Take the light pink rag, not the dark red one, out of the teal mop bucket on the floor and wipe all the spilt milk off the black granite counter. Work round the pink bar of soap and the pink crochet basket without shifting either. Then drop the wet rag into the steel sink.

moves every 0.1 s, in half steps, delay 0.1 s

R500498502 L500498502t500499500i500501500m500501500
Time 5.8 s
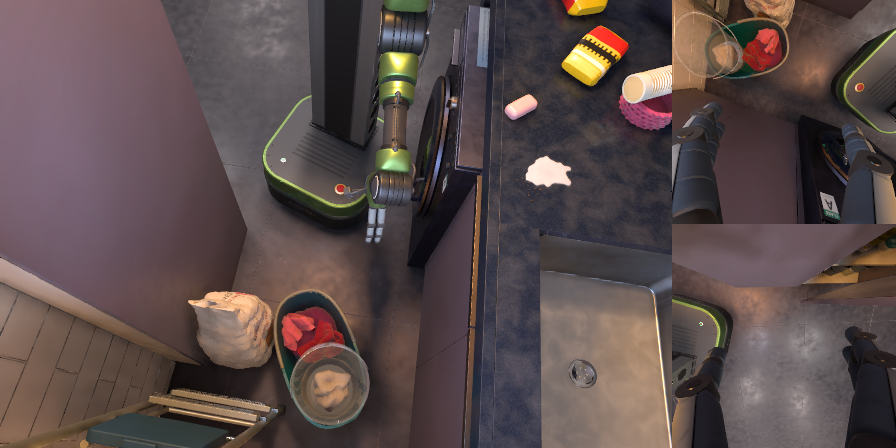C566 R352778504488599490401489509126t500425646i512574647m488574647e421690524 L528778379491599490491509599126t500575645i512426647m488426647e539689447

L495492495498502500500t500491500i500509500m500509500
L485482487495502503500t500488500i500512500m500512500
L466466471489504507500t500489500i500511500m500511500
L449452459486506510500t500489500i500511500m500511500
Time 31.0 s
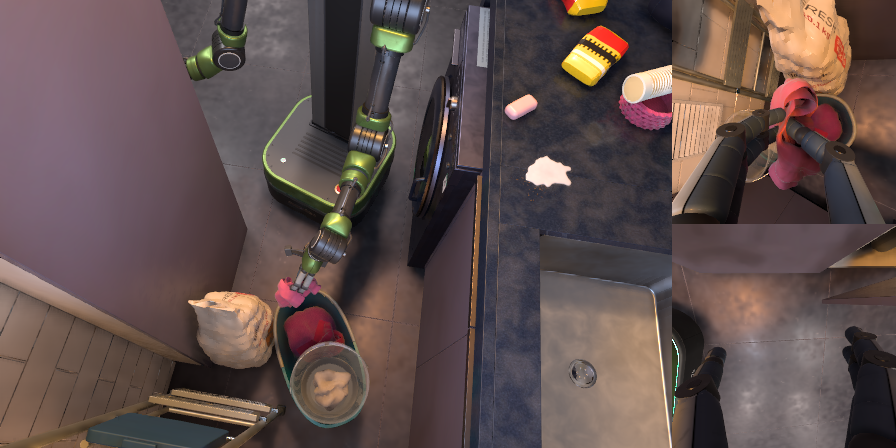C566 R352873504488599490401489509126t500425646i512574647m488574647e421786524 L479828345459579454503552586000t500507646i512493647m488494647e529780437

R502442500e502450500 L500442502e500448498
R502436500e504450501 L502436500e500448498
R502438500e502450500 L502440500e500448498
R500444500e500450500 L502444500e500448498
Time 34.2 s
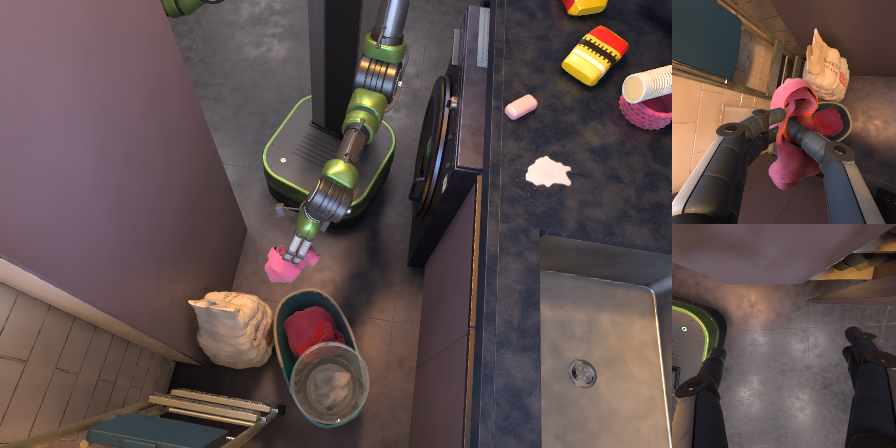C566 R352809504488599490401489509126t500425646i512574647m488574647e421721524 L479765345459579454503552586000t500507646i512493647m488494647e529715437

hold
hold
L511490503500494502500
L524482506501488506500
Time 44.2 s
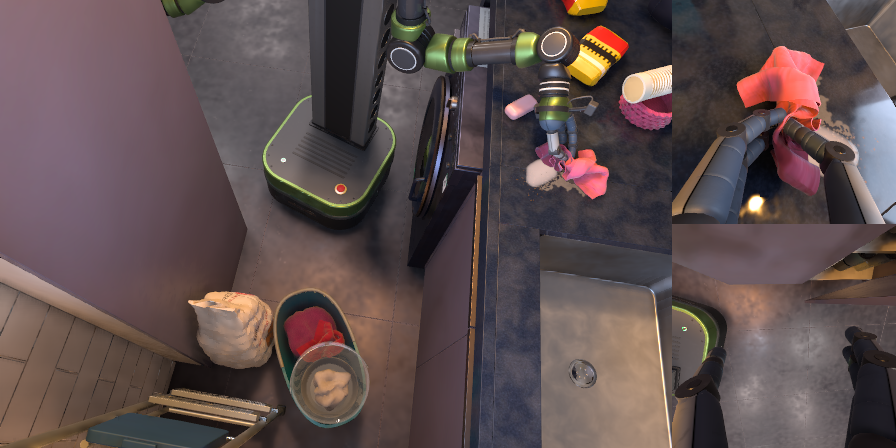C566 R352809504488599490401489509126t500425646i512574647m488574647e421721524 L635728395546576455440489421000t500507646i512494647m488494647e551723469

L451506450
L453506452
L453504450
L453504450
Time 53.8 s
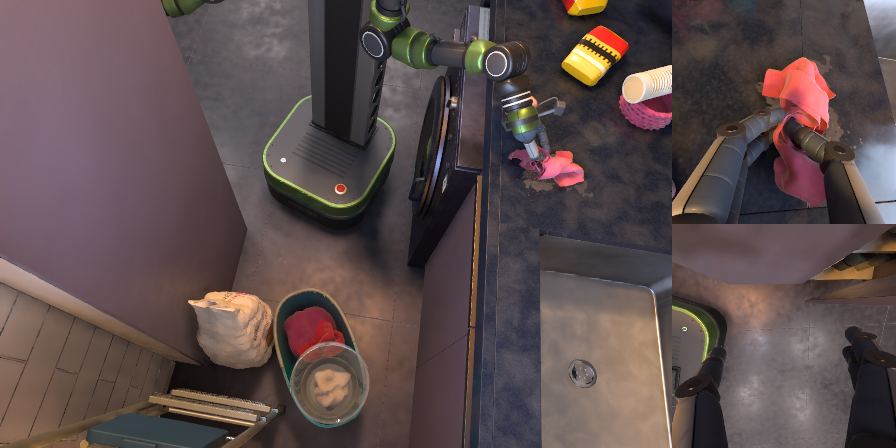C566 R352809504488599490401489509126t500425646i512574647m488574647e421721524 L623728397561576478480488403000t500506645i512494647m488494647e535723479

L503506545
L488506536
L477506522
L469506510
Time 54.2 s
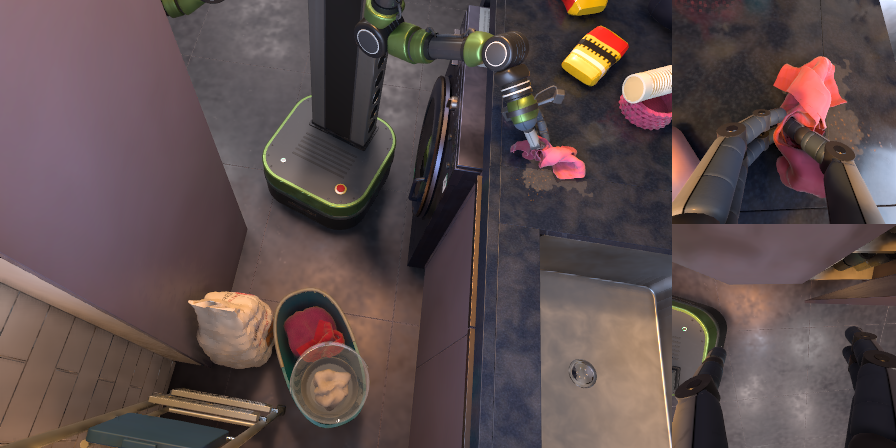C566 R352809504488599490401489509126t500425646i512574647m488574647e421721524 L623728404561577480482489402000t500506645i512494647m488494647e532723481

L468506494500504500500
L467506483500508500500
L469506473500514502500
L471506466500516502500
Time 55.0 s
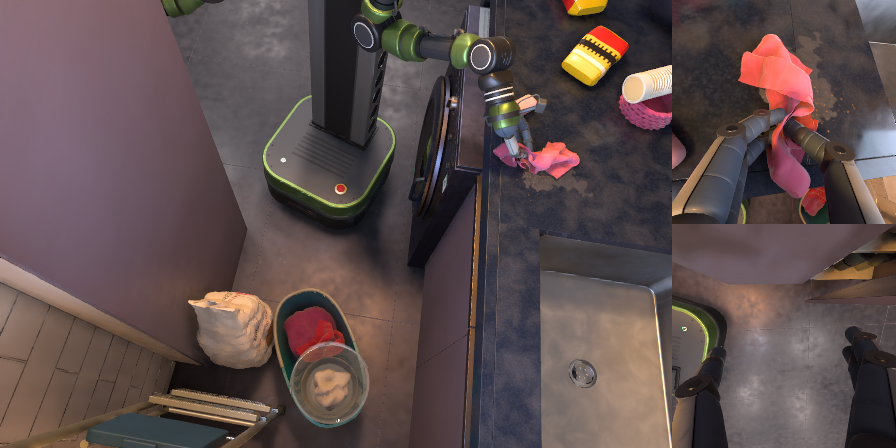C566 R352809504488599490401489509126t500425646i512574647m488574647e421721524 L612728396558576472469489406000t500506645i512494647m488494647e530722485

L479506439500526500500
L481506433500530502500
L482506428499530502500
L484506428499530502500
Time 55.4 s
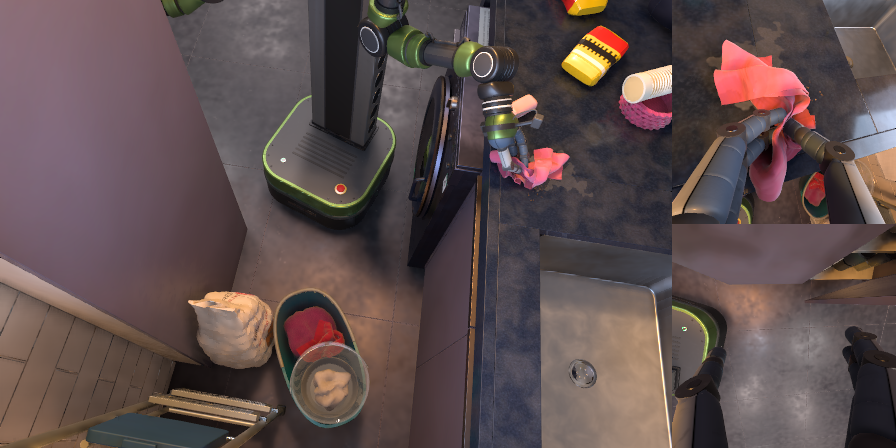C566 R352809504488599490401489509126t500425646i512574647m488574647e421721524 L607728385553576463454489412000t500506645i512494647m488494647e534723481

L486506435500526502500
L489506447500522502500
L494506467500514500500
hold
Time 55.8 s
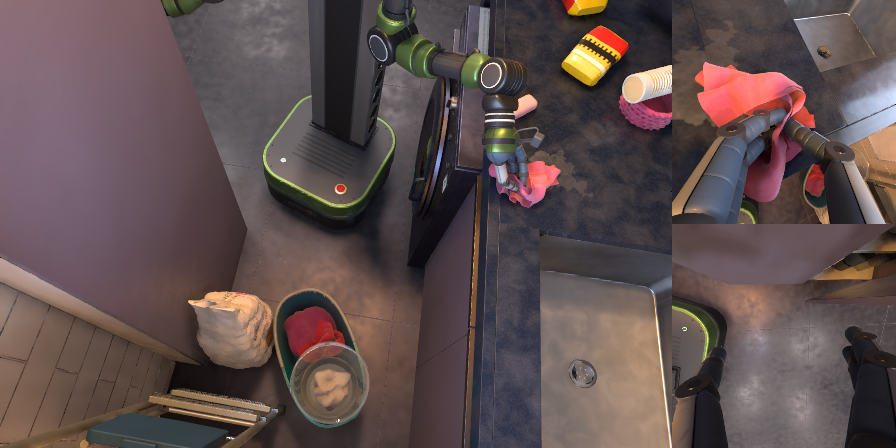C566 R352809504488599490401489509126t500425646i512574647m488574647e421721524 L605728375547577456442489419000t500506645i512494647m488494647e540724475

L501506494
hold
hold
L504490493499500502500
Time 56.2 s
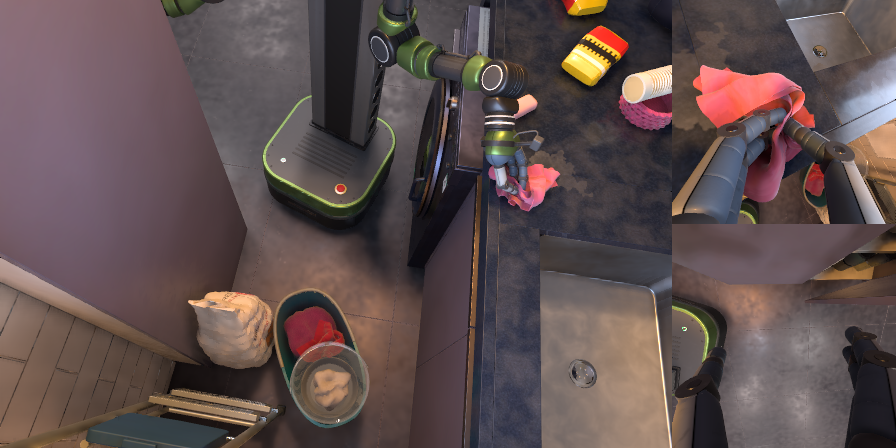C566 R352809504488599490401489509126t500425646i512574647m488574647e421721524 L604728373547576455441489420000t500506645i512494647m488494647e541724474

L509470487499500504500
L517440475497498505500t500474485i500522489m500522489
L523416468496496507500t500480489i500517491m500518491
L531404451494496508500t500485493i500513494m500513494
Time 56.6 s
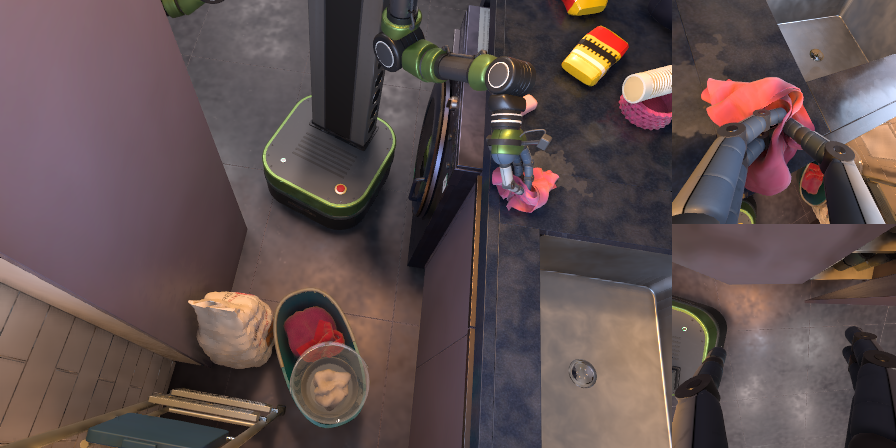C566 R352809504488599490401489509126t500425646i512574647m488574647e421721524 L606722370545577455441487420000t500506646i512494648m488494648e544724470

L540406437492496510500
L550428418492494510500
L557452404492494510500
L561476394494494508500
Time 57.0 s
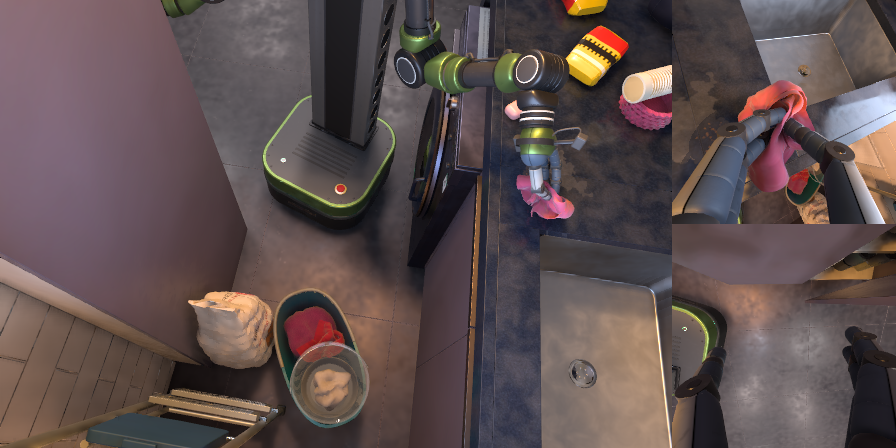C566 R352809504488599490401489509126t500425646i512574647m488574647e421721524 L613707358542578453445481419000t500507646i512494648m488494648e556720455

L562490392494496508500t500482491i500515493m500515493
L563498390494496508500t500480490i500517492m500517492
L563502390492494508500t500477487i500519490m500519490
L564512392492494508500t500475486i500521489m500521489
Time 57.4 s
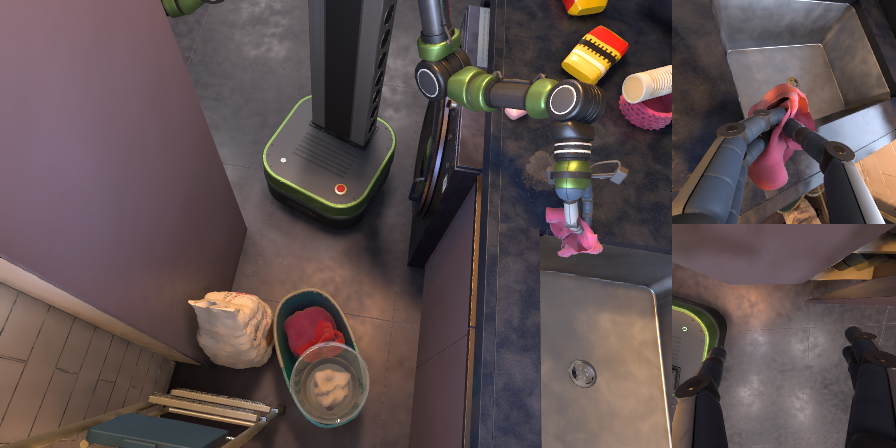C566 R352809504488599490401489509126t500425646i512574647m488574647e421721524 L624705338539578452449475418000t500507646i512494648m488494648e566713440

L561526396492494508500t500473484i500523488m500523488
L552546409492494508500t500472483i500524487m500524487
L543566424492494508500
L532584445492496508500
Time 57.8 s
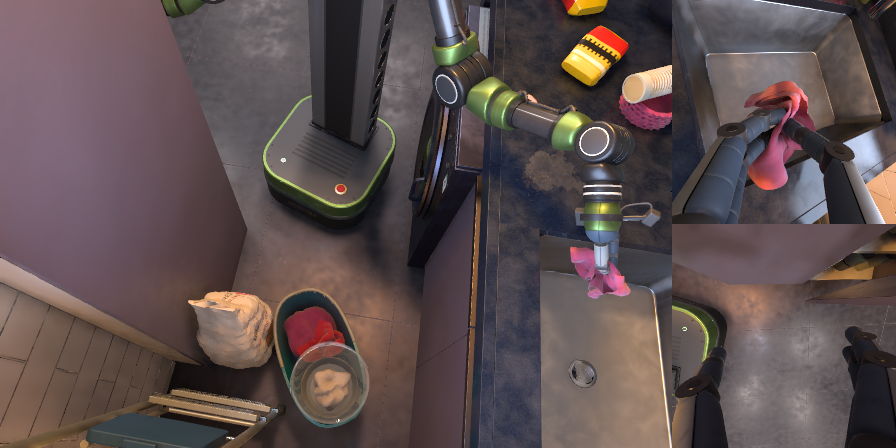C566 R352809504488599490401489509126t500425646i512574647m488574647e421721524 L634711320536579450453469417000t500506646i512494648m488494648e574705428

L524594463491496506500
L517602477493496506500
L511606485493494506500
L508604490494494508500
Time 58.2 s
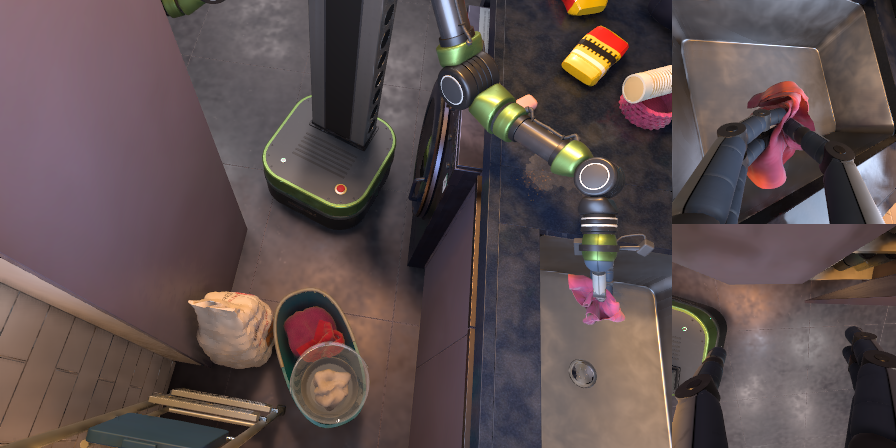C566 R352809504488599490401489509126t500425646i512574647m488574647e421721524 L638728312534578448457464417000t500506646i512494648m488494648e576702425

L506598492
L507580494495496505500
L503560495t500474484i500522488m500522488
L502534500t500480489i500517491m500518491
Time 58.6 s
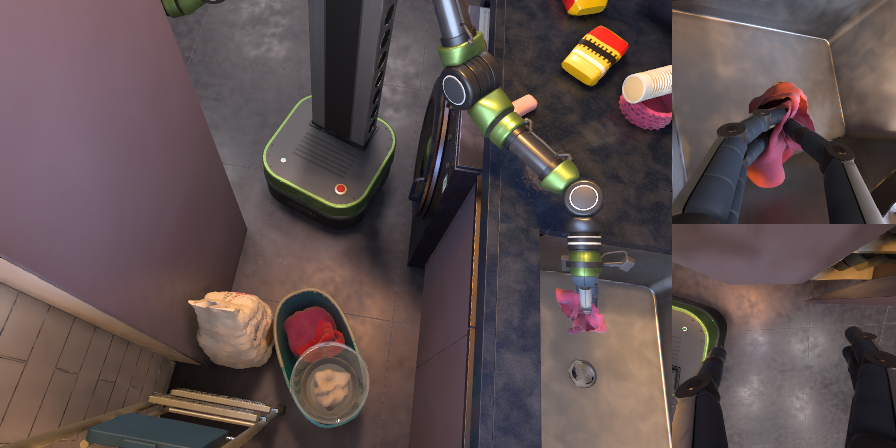C566 R352809504488599490401489509126t500425646i512574647m488574647e421721524 L639744310533578446461460417000t500506646i512494648m488494648e577701425

Lt500485493i500513494m500513494
hold
hold
hold
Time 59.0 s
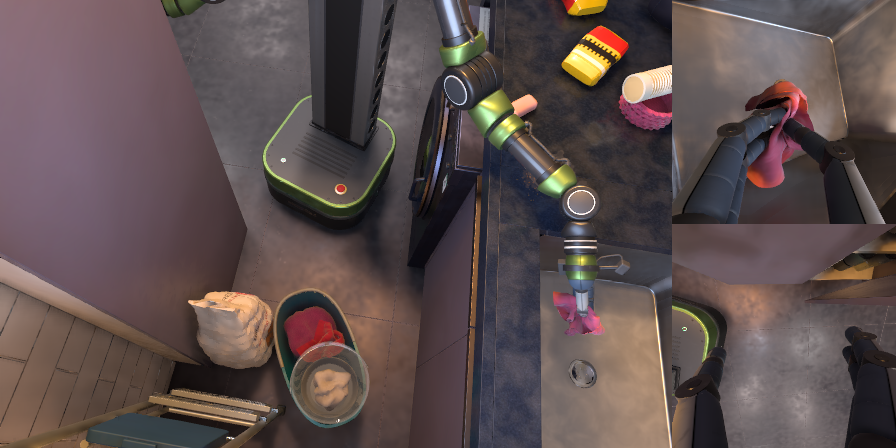C566 R352809504488599490401489509126t500425646i512574647m488574647e421721524 L639747310533578446461459417000t500507646i512494648m488493648e578700424

hold
L499496502
hold
hold
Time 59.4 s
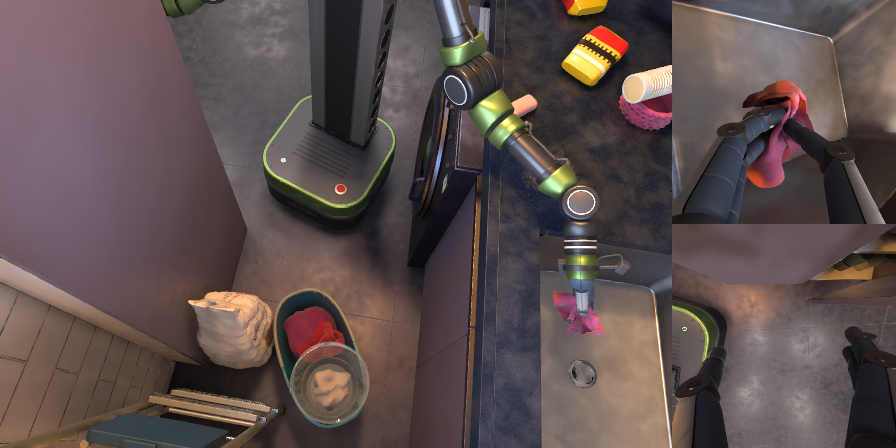C566 R352809504488599490401489509126t500425646i512574647m488574647e421721524 L639747310533578446461459417000t500507646i512494648m488493648e578700424

L499496502
hold
hold
hold
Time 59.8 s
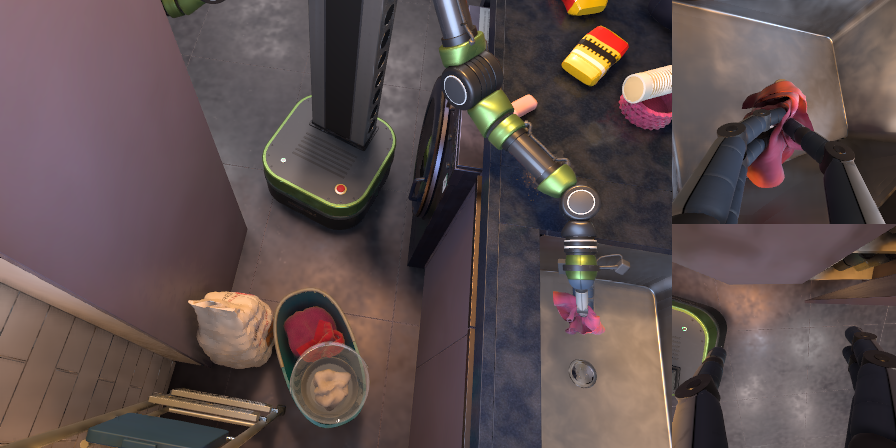C566 R352809504488599490401489509126t500425646i512574647m488574647e421721524 L639747310533578446461459417000t500507646i512494648m488493648e577700424

hold
hold
hold
hold
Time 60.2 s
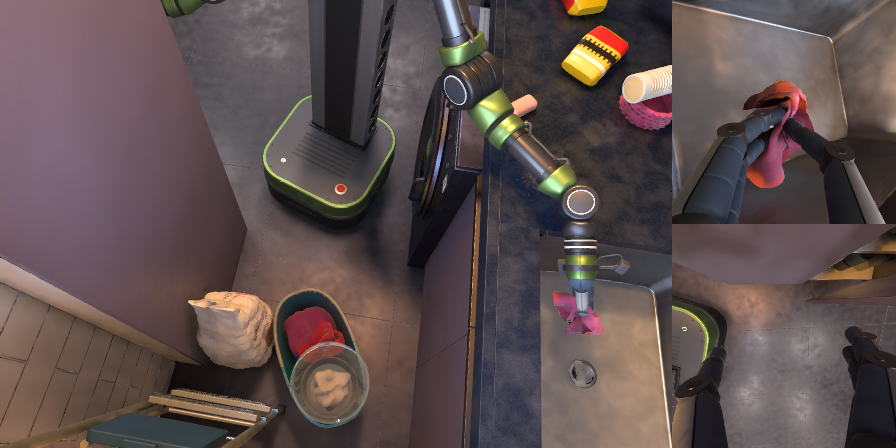C566 R352809504488599490401489509126t500425646i512574647m488574647e421721524 L639747310533578446461459417000t500507646i512494648m488493648e577700424

hold
hold
hold
hold
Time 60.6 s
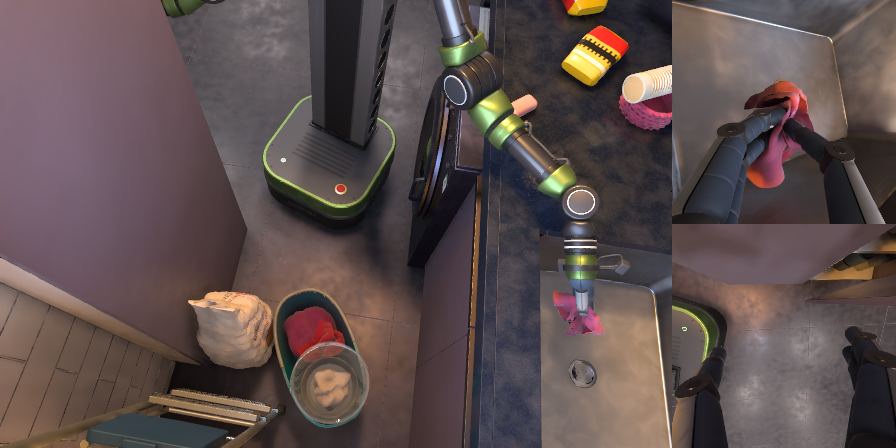C566 R352809504488599490401489509126t500425646i512574647m488574647e421721524 L639747310533578446461459417000t500507646i512494648m488493648e577700424

hold
hold
hold
hold
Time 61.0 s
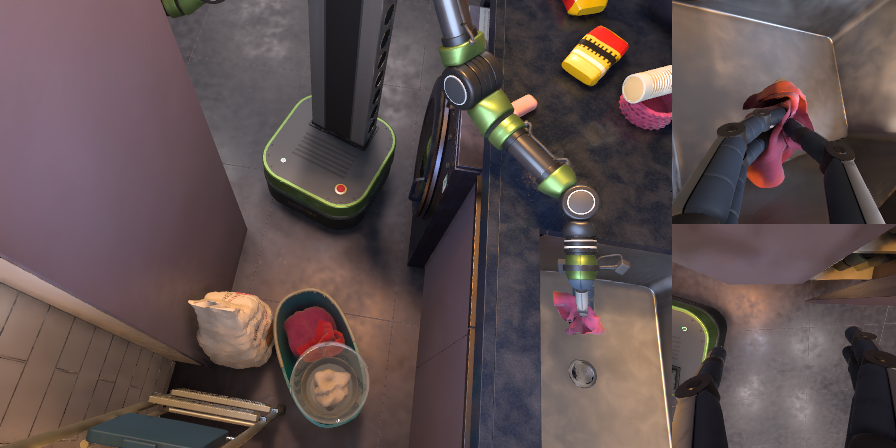C566 R352809504488599490401489509126t500425646i512574647m488574647e421721524 L639747310533578446461459417000t500507646i512494648m488493648e577700424

hold
L499494502t500485493
L499492502t500493496i500505496m500506496
L499490502t500513500i500487500m500487500
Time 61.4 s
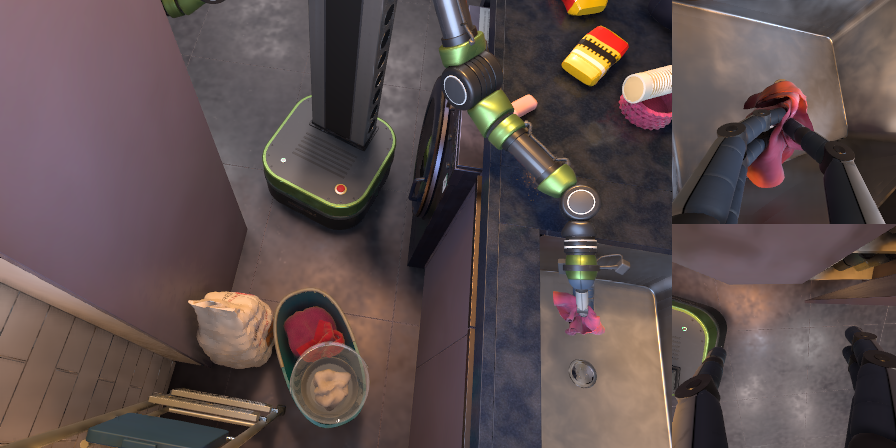C566 R352809504488599490401489509126t500425646i512574647m488574647e421721524 L639747310533578446461459417000t500507646i512494648m488493648e577700424

L499488502t500524500i500476499m500477499
L500488502t500531500i500470499m500470499
L501488504t500524500
L501490504i500486500
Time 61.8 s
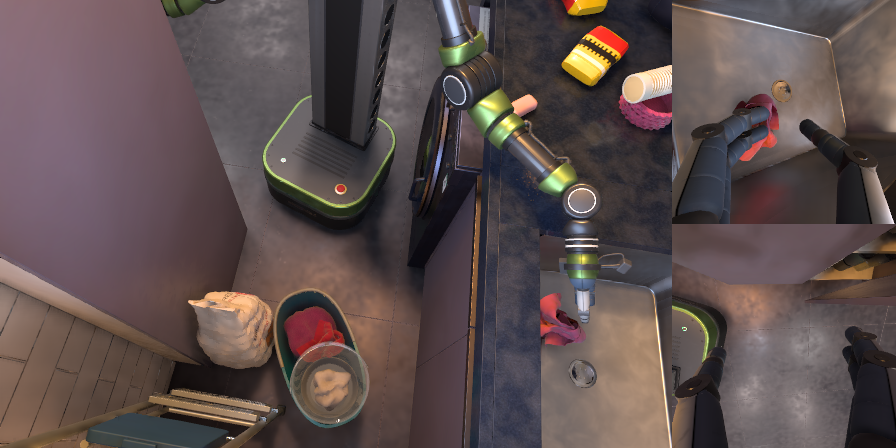C566 R352809504488599490401489509126t500425646i512574647m488574647e421721524 L639745310533578446461459417042t500531646i512471647m488471647e577701424

L499490502m500494500
L499488502i500498500
L499486502
L496474509
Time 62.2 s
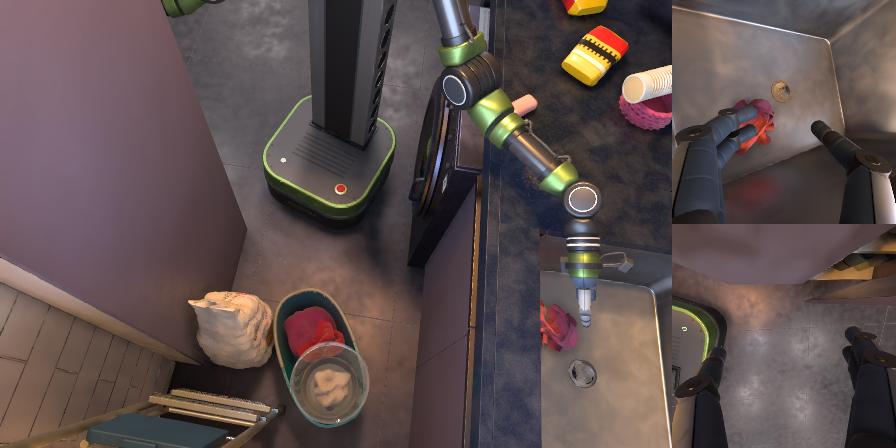C566 R352809504488599490401489509126t500425646i512574647m488574647e421721524 L639744310533578446461459417060t500539646i512462647m488462647e577701424

L492458516
L484432529
L477412541
L468396555
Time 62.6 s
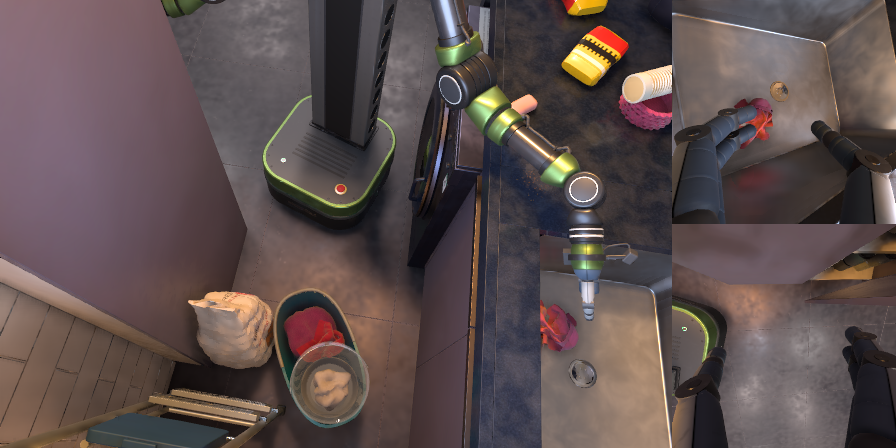C566 R352809504488599490401489509126t500425646i512574647m488574647e421721524 L637736313533578446461459418060t500539646i512462646m488462647e576703427

L461394567
L455396577
L452402582
L452410582
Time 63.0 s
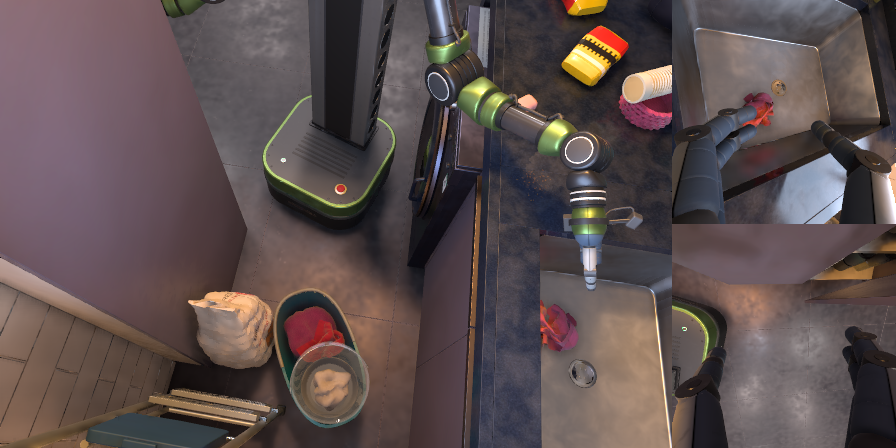C566 R352809504488599490401489509126t500425646i512574647m488574647e421721524 L631718324533577446461459418060t500539646i512462646m488462647e571709434

L455420577
L464436564
L473452548
L486474526
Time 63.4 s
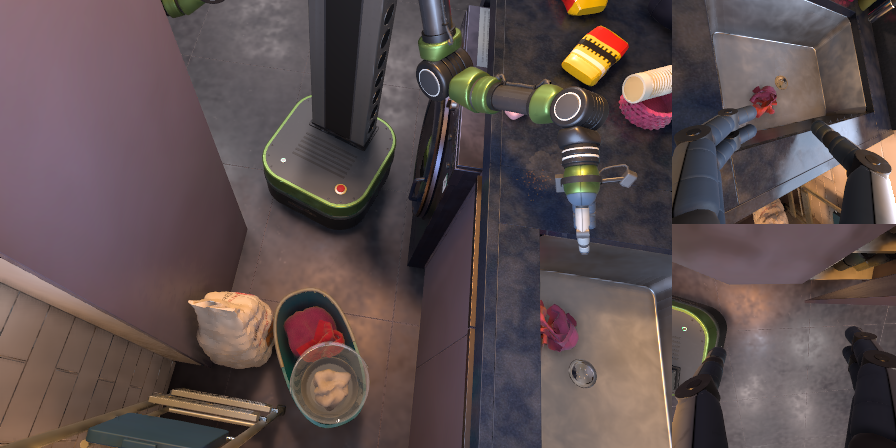C566 R352809504488599490401489509126t500425646i512574647m488574647e421721524 L623704337533577446461459418060t500539646i512462646m488462647e567713440

L495488512
hold
L500498502
hold
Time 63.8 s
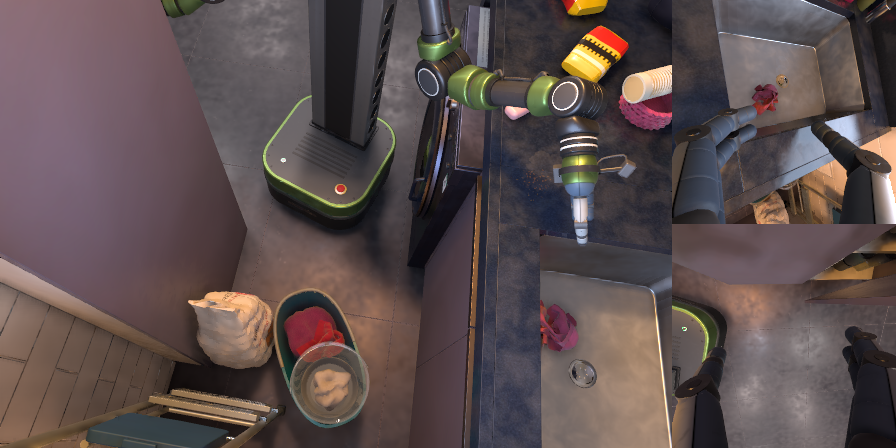C566 R352809504488599490401489509126t500425646i512574647m488574647e421721524 L622702339533578446461459417060t500539646i512462646m488462647e567714441

hold
hold
hold
hold
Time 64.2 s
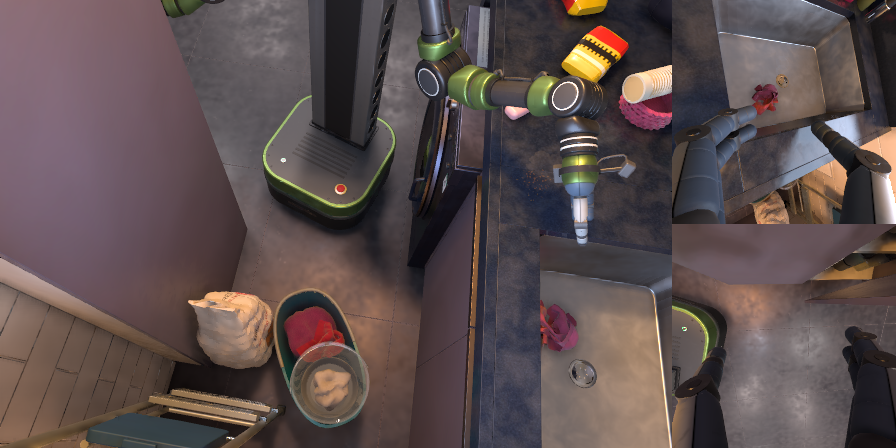C566 R352809504488599490401489509126t500425646i512574647m488574647e421721524 L622702339533578446461459417060t500539646i512462646m488462647e567714441

hold
hold
hold
hold
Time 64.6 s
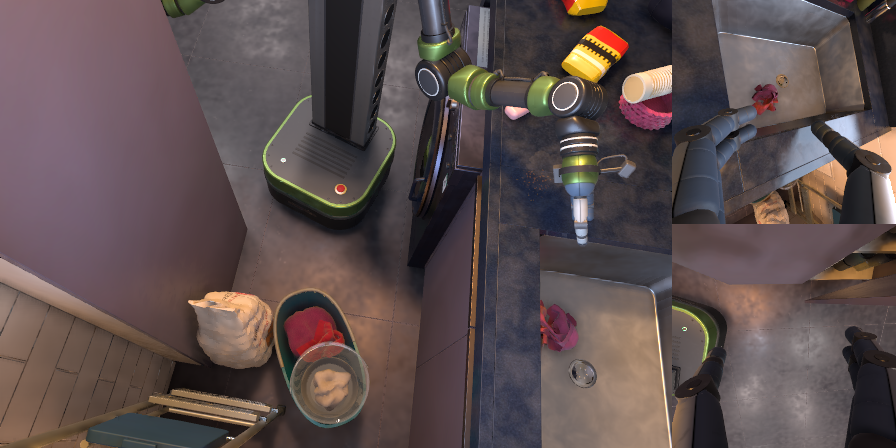C566 R352809504488599490401489509126t500425646i512574647m488574647e421721524 L622702339533578446461459417060t500539646i512462646m488462647e567714441

hold
hold
hold
hold
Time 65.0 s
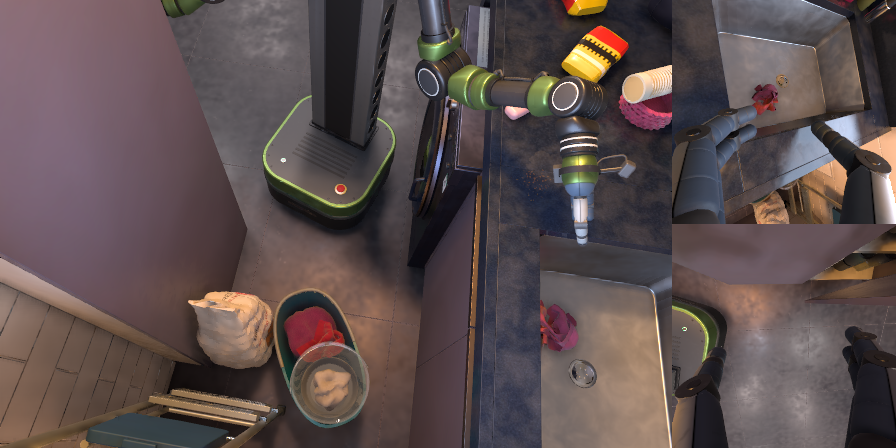C566 R352809504488599490401489509126t500425646i512574647m488574647e421721524 L622702339533578446461459417060t500539646i512462646m488462647e567714441

done
